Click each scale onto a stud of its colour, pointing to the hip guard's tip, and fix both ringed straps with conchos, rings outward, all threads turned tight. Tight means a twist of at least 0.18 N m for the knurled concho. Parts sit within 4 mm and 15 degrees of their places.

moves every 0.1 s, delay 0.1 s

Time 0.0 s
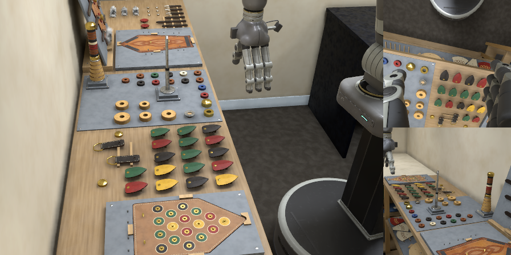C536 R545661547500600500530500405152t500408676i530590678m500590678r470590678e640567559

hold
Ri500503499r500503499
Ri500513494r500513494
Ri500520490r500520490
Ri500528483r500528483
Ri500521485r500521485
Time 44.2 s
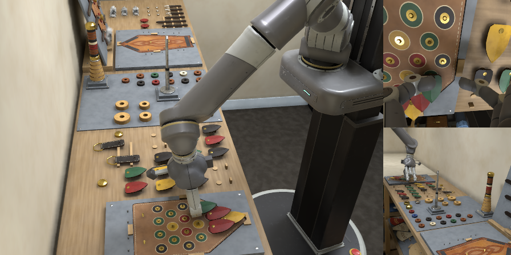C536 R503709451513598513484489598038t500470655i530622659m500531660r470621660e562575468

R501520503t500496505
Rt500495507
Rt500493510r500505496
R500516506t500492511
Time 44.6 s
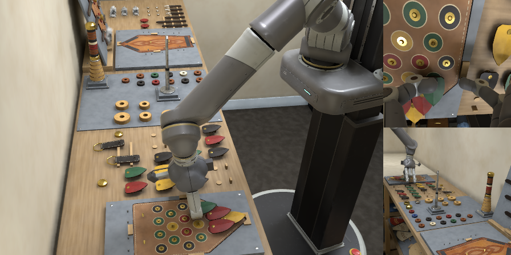C536 R503711451513599511484492598035t500472651i530622659m500531660r470622660e561575469

Rt500490512r500503497
R500514505t500489513
R500503505t500488514
R500492505t500487513
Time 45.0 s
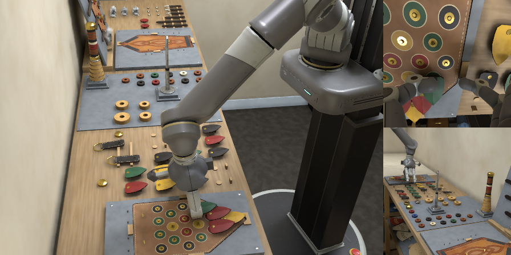C536 R503710451513599510484492598037t500471654i530622659m500531660r470625656e561574469

R496486507t500488510
R490483510502501500500
R479487519500501500500t500501498
R471494528498501499500t500507494
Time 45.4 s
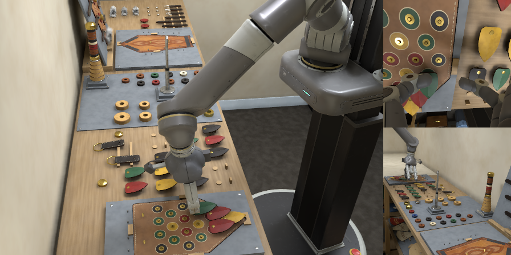C536 R500704455513598512485490598048t500459666i530622659m500531660r470625656e560571472

R468499530497501499500t500508493
R470500528497501499500e478504513
R476501523497500500500t500502497
R483503516498501500500
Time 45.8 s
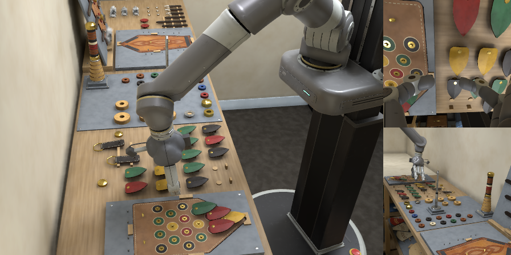C536 R487703468515599508486494599040t500467659i530622659m500531660r470625656e550572478

R491502509499501500500
R497501503
hold
hold
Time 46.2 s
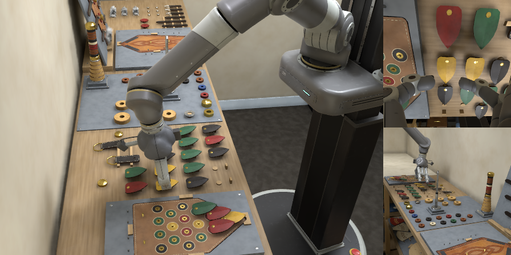C536 R483704471515599506486496599041t500467658i530622659m500531660r470625656e548573480

R500510500499499505500
R500519500498499509500
R502519500499500507500
R501515500
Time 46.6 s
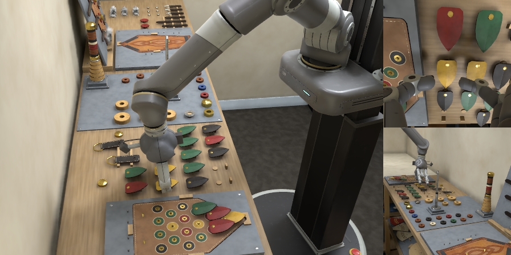C536 R483709471508600505486496599041t500467658i530622659m500531660r470625656e549573478

R500511500
R500507500
hold
hold
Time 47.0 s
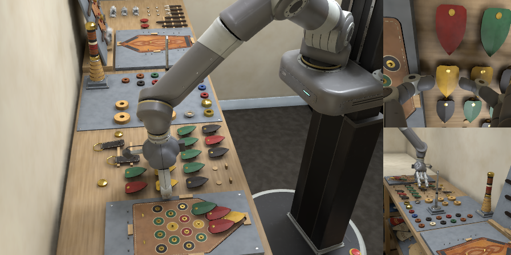C536 R483713471506600505486496599041t500467658i530622659m500531660r470625656e549575477

hold
Rt500505500i500502498m500496500
Rt500506500m500495500
Rm500495500
Rt500504500i500503497m500495500
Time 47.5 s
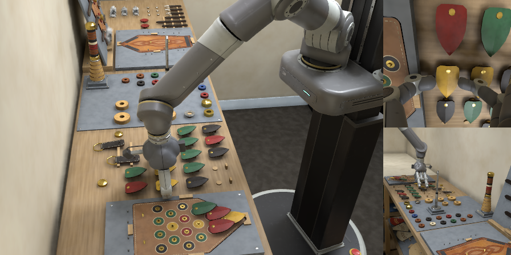C536 R483713470506600505486496599034t500470658i530621660m500528660r470625656e549575477

Rt500499499i500502498m500497499r500498502
Ri500501499r500495505
Ri500500499r500493506
R500500500i500500499m500498499r500495504
R500499500t500502500i500501499m500498499
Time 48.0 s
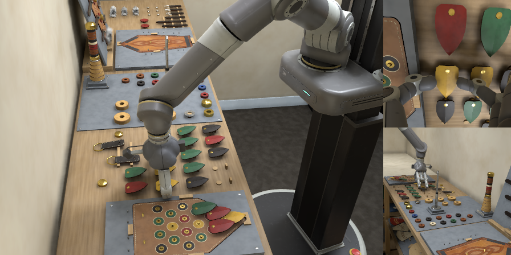C536 R483713471506600505486496599034t500469658i530618663m500527660r470620661e549575477

R500498500r500497502
R500494499i500503497r500497503
R503482496r500497502
R509473489
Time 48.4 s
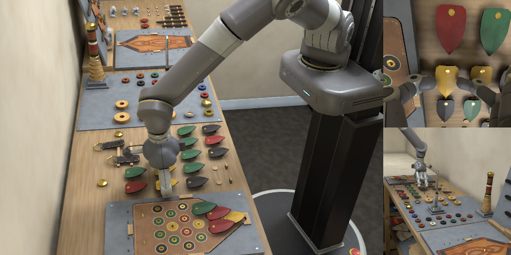C536 R483711470506600505486496599034t500470658i530616665m500527660r470618663e550572478

R520478475501500501500r500502499
R529489462503499501500
R533497456504499500500
R534499455503500500500
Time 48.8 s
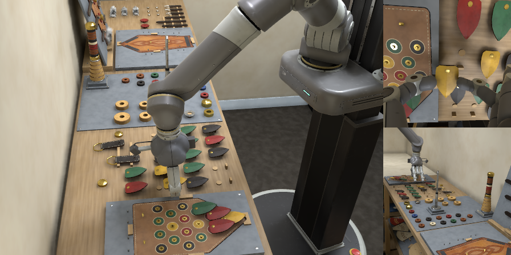C536 R493703458505600508486493599034t500470658i530614666m500527660r470617664e562569472

R533500457503500501500
R532501459503499501500
R527502464502499500500
R520503474502500500500
